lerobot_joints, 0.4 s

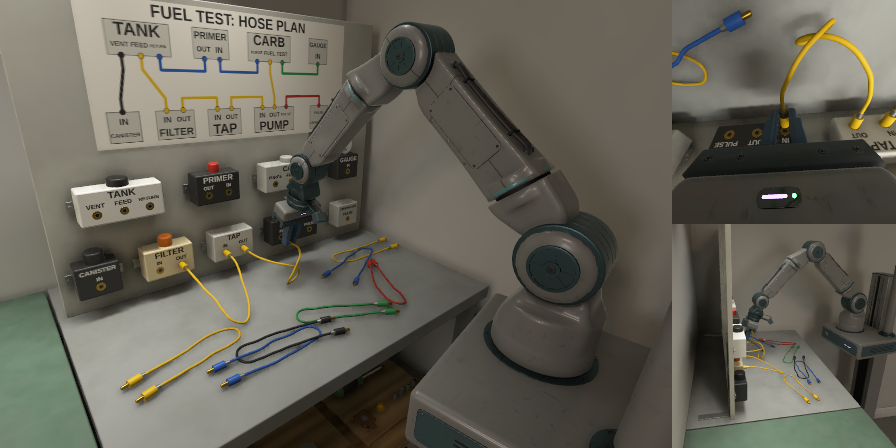R joints 4 42 -2 97 -3 21 8, 677 -61 82, 35 -7 -94, 18 98 0, 12. Torso joints 600. Camera 2 610 509, 57 -73 -37, -78 -63 4
{"j1.pos": 3.7, "j2.pos": 41.8, "j3.pos": -1.6, "j4.pos": 96.7, "j5.pos": -3.1, "j6.pos": 20.9, "j7.pos": 8.3, "grip.pos": 11, "t1.pos": 599.7}

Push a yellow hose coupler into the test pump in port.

{"j1.pos": 4.0, "j2.pos": 43.1, "j3.pos": -1.5, "j4.pos": 94.0, "j5.pos": -3.0, "j6.pos": 22.3, "j7.pos": 8.1, "grip.pos": 0, "t1.pos": 599.7}
